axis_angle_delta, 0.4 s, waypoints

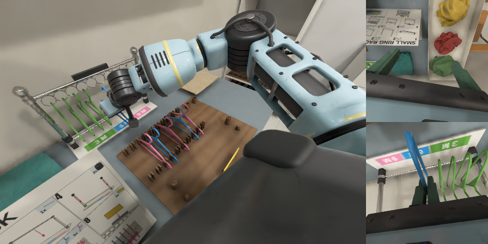R 657 -89 173, 62 14 -77, -23 97 0, 5. L 314 443 461, 0 0 -100, 0 100 0, 110. Base. Head -37 47. Camera 189 -48 537, 54 -41 -73, -61 -80 0

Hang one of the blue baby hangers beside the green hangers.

right position: 6.0 1.4 -1.5; gripper: 0.0
left position: 0.0 0.0 0.0
